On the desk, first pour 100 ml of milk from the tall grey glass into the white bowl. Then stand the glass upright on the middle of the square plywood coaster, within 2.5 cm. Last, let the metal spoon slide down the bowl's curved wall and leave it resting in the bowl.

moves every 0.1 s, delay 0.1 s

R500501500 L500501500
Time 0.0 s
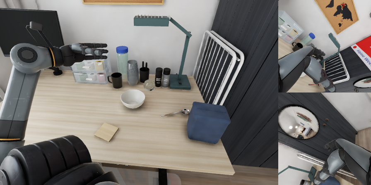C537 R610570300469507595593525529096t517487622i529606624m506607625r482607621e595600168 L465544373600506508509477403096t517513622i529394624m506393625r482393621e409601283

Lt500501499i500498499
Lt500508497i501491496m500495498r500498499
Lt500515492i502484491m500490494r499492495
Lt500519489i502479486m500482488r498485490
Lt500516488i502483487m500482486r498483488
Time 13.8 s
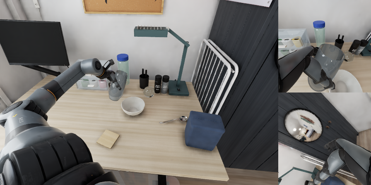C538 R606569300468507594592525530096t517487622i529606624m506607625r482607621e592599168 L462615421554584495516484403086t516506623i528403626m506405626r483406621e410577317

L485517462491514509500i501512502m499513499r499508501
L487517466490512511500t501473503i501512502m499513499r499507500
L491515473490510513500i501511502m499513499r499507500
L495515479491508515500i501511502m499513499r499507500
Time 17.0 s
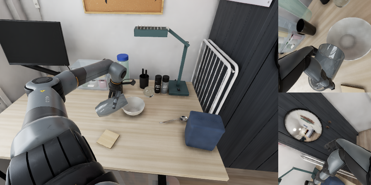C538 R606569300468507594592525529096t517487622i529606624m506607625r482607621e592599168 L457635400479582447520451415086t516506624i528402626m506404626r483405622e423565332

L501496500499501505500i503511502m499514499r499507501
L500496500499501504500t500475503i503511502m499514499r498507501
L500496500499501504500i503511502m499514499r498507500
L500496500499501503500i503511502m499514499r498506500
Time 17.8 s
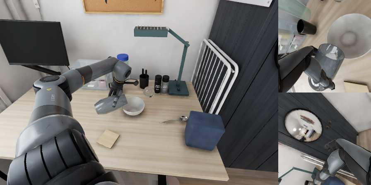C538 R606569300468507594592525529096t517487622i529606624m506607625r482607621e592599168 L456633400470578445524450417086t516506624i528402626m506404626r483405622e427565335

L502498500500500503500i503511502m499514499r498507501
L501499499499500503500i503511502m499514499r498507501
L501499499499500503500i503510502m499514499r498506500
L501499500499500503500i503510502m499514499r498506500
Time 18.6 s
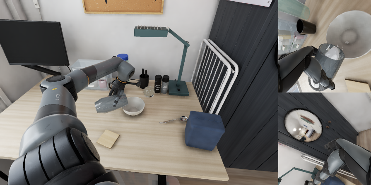C538 R606569300468507594592525529096t517487622i529606624m506607625r482607621e592599168 L457632400464574443527450418086t516506624i528402626m506404626r483405622e431566337

L501499500499500503500i503510502m499514499r498507501
L501499500499500503500i503510502m499514499r498507501
L501499500499500503500i503510502m499514499r498506500
L501499500499500503500i503511502m499514499r498506500
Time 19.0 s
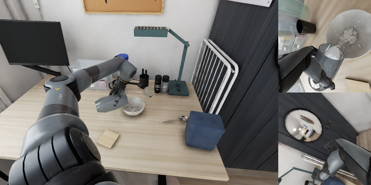C538 R606569300468507594592525529096t517487622i529606624m506607625r482607621e592599168 L457632401461571442530450419087t516506624i528402626m506404626r483405622e433567338

L501499500500500503500i504511503m499514500r498506500
L501499500500500502500i504511503m499514500r498507501
Li504512503m499514500r498507501
Li503515503m499514499r498506501
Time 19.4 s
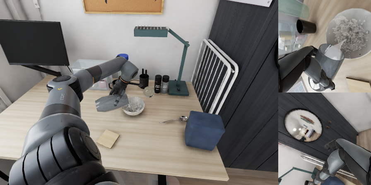C538 R606569300468507594592525529096t517487622i529606624m506607625r482607621e592599168 L458631401459570441531450419089t516507623i529398625m506405626r483406622e434567338

Li503515503m499513499r498505500
Li504514503m499513499r498505500
Lt501475503i504512502m499514499r498506500
Li504512502m499514499r498506501
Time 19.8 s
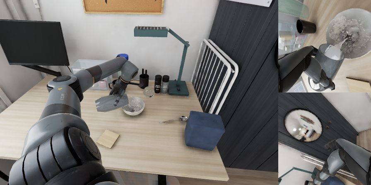C538 R606569300468507594592525529096t517487622i529606624m506607625r482607621e592599168 L458632401459570441531450419088t516507623i528400625m506405626r483406622e435567338

L500499499i504512502m499514499r498506501
Lt500475503i504511502m499514499r498507501
Li504510502m499514499r498506500
Li504510502m499515499r497506500
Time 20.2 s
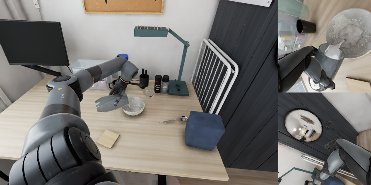C538 R606569300468507594592525529096t517487622i529606624m506607625r482607621e592599168 L458631401459570441531450419086t517506624i528403626m506404626r483406622e434567338

Li504510502m499515499r497506500
Li504511502m499515499r498507501
Lt499475503i504511502m499515499r498507501
Li504511502m499515499r498507501
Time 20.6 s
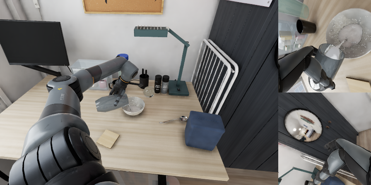C538 R606569300468507594592525529096t517487622i529606624m506607625r482607621e592599168 L458631401459570441531450419086t517506624i528402626m506404626r483406622e434567338

Li504510502m499514499r497506500
Li504510502m499514499r497506500
Li504510502m499515499r497506500
Li504511502m499515499r498507501
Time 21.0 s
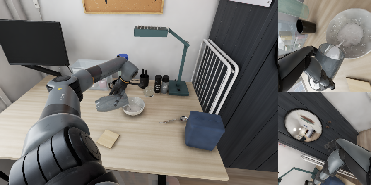C538 R606569300468507594592525529096t517487622i529606624m506607625r482607621e592599168 L458631401459570441531450419087t517506624i528402626m506404626r483405622e434567338

Li504511502m499515499r498507501
Li504511502m499515499r498507501
Li504510502m499515499r497507501
Li505510502m499515499r497506501
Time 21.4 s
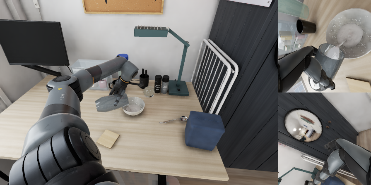C538 R606569300468507594592525529096t517487622i529606624m506607625r482607621e592599168 L458631401459570441531450419086t517506624i528402626m506404626r483405622e434567338

Li505510502m499515499r497506501
Li505511502m499515499r497506500
Li505511502m499515499r497506500
Li505510502m499515499r497506500
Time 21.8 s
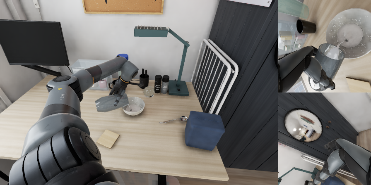C538 R606569300468507594592525529096t517487622i529606624m506607625r482607621e592599168 L458631401459570441531450419086t517506624i528402626m506404626r483405622e434567338

Li505510502m499515499r497507501
Li505510502m499515499r497507501
Li505511502m499515499r497507501
Li505511502m499515499r497506501
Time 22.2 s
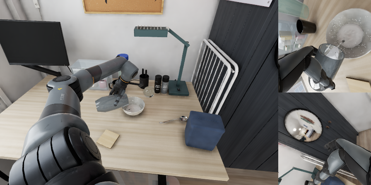C538 R606569300468507594592525529096t517487622i529606624m506607625r482607621e592599168 L458631401459570441531450419086t517506624i528402626m506404626r483405622e434567338

Lt498475502i505510502m499515499r497506501
Li505510502m499515499r497506501
Li505510502m499515499r497506500
Li505510502m499515499r497506500
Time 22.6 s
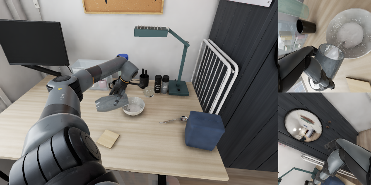C538 R606569300468507594592525529096t517487622i529606624m506607625r482607621e592599168 L458631401459570441531450419085t516505624i528402626m506404626r483405623e434567338

Lt500476503i505510502m499515499r497506500
Li505510502m499515499r497507501
Li505510502m499515499r497507501
Li505510502m498515499r497507501
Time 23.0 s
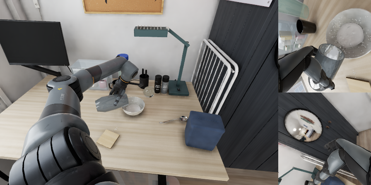C538 R606569300468507594592525529096t517487622i529606624m506607625r482607621e592599168 L458631401459570441531450419086t515506624i528402626m506404626r483405622e434567338

Li505510502m498515499r497506501
Li505510502m498515499r497506501
Li505510502m498515499r497506501
Li505510502m498515499r497506501
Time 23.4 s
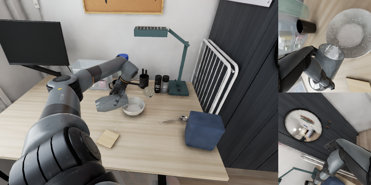C538 R606569300468507594592525529096t517487622i529606624m506607625r482607621e592599168 L458631401459570441531450419086t515506624i528402626m506404626r483405623e434567338

Li505510502m498515499r497506501
Lt501475503i505510502m498515499r497506500
Li505510502m498515499r496505500
Li505510502m498515499r497506500
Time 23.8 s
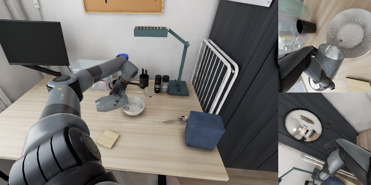C538 R606569300468507594592525529096t517487622i529606624m506607625r482607621e592599168 L458631401459570441531450419086t516506624i528402626m506404626r483405623e434567338

Li505510502m498515499r497507501
Li506511502m498515499r497507501
Li506511502m498515499r497507501
Li506510502m498515499r497506501
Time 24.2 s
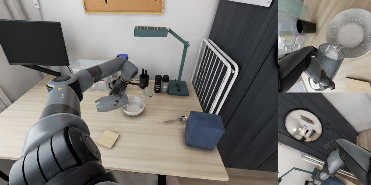C538 R606569300468507594592525529096t517487622i529606624m506607625r482607621e592599168 L458631401459570441531450419086t516506624i528402626m506404626r483405623e434567338

Li506510502m498515499r497506501
Li506510502m498515499r497506500
Li506510502m498515499r496506500
Li506510502m498515499r496506500
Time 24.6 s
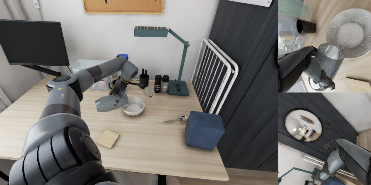C538 R606569300468507594592525529096t517487622i529606624m506607625r482607621e592599168 L458631401459570441531450419086t516506624i528402625m506404626r483405622e434567338

Li506510502m498515499r497507501
Li506510502m498515499r497507501
Li506510502m498515499r497507501
Li506510502m498515499r497506501
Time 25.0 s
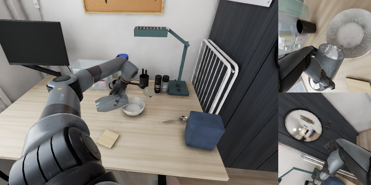C538 R606569300468507594592525529096t517487622i529606624m506607625r482607621e592599168 L458631401459570441531450419086t516506624i528402625m506404626r483405622e434567338

Li506510502m498515499r497506501
Li506510502m498515499r497506501
Li506510502m498515499r496506500
Li506510502m498515499r496506500
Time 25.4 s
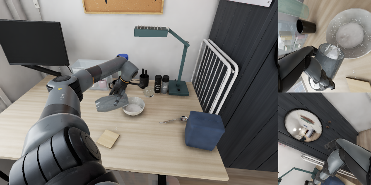C538 R606569300468507594592525529096t517487622i529606624m506607625r482607621e592599168 L458631401459570441531450419086t516505624i528402625m506404626r483405623e434567338

Li506510502m498515499r496506500
Li506510502m498515499r497507501
Li506510502m498515499r497507501
Li506510502m498515499r497507501
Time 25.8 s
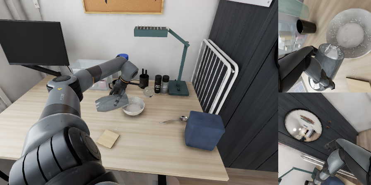C538 R606569300468507594592525529096t517487622i529606624m506607625r482607621e592599168 L458631401459570441531450419086t516506624i528402625m506404626r483405622e434567338

Li506510502m498515499r497506501
Li506510502m498515499r496506501
Lt499475502i506510502m498515499r496506501
L501500500500500501500i506510502m498515499r496506500
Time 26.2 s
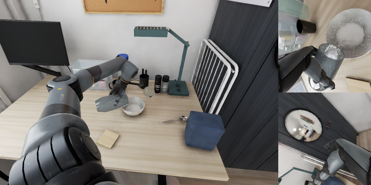C538 R606569300468507594592525529096t517487622i529606624m506607625r482607621e592599168 L458631401459570441531450419086t516505624i528402625m506404626r483405623e434567338

L501500500499500502500i506510502m498515499r496506500
L501500500499500502500i506510502m498515499r496506500
L501500500500500502500i506510502m498515499r496507501
Li507510502m498515499r497507501
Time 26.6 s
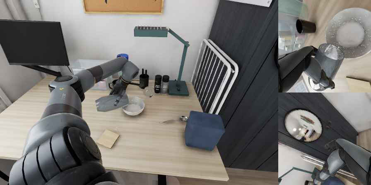C538 R606569300468507594592525529096t517487622i529606624m506607625r482607621e592599168 L458631401458568440532450420085t516504624i528402626m506404626r483405622e436568339

L500499500i507510502m498515499r497507501
Li507510502m498515499r496506501
Li507510502m498515499r496506501
Li507510502m498515499r496506501
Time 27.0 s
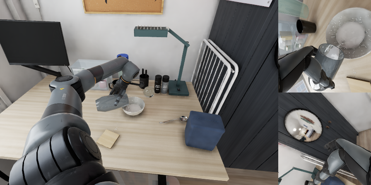C538 R606569300468507594592525529096t517487622i529606624m506607625r482607621e592599168 L458631401457568441533450419085t516505624i528402626m506404626r483405623e436568339

Li507510502m498515499r496506500
Li507510502m498515499r496506500
Li507510502m498515499r496506500
Li507510502m498515499r496507501
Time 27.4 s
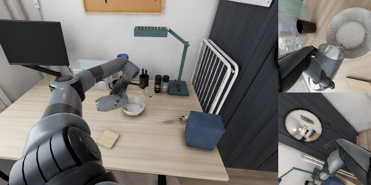C538 R606569300468507594592525529096t517487622i529606624m506607625r482607621e592599168 L458631401457568441533450419085t516505624i528402626m506404626r483405622e436568339

Li507510502m498515499r496507501
Li507510502m498515499r496507501
Li507510502m498515499r496506501
Li507510502m498515499r496506501
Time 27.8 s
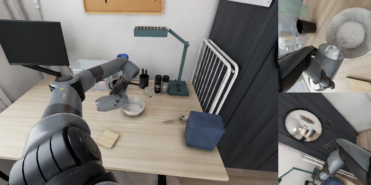C538 R606569300468507594592525529096t517487622i529606624m506607625r482607621e592599168 L458631401457568441533450419085t516505624i528402626m506404626r483405622e436568339

Li507510502m498515499r496506501
Li507510502m498515499r496506500
Li507510502m498515499r496506500
Li507510502m498515499r496506500
